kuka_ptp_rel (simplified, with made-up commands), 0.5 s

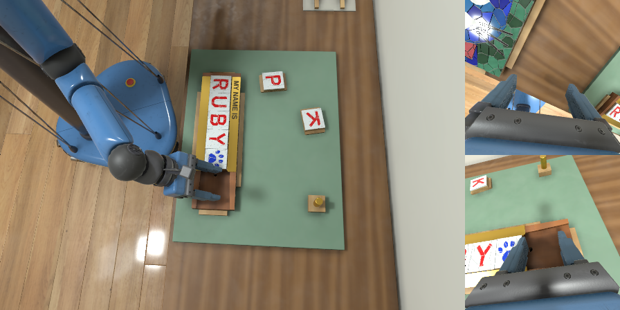R joints 71 -1 102 37 -72 126, 347 -601 900, 69 -25 -68, -33 -94 1, 58. L joints -31 26 91 0 -111 -148, 527 -51 973, 10 -7 -99, 1 -100 7, 94. Torso joints 727. Base. Camera 370 -814 1733, 5 31 -95, 96 -29 -5

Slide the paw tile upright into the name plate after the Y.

R: PTP_REL {A1 -1.24, A2 1.78, A3 1.93, A4 -1.27, A5 -2.28, A6 3.34}
R: GRIP(40.0)
